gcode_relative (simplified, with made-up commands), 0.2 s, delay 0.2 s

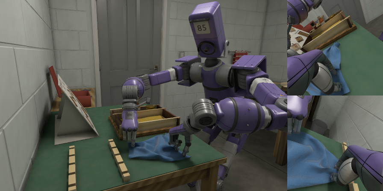R 638 0 26, 0 1 -100, 62 79 1, 0, tips 15 41 123, 17 54 124, 7 45 63, -10 43 56. L 509 145 15, 1 0 -100, 8 100 0, 12, tips 15 -28 124, 15 -66 125, 7 -43 74, -10 -40 66. Base. Camera 1016 556 395, -60 -77 -23, -79 61 1

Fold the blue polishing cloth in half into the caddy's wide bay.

T2 G91 G1 X4.8 Y6.9 Z1.6 A0.2 B0.1 C-3.4 S10.7
T2 M100 (thumb) 0.1 -1.2 -0.2
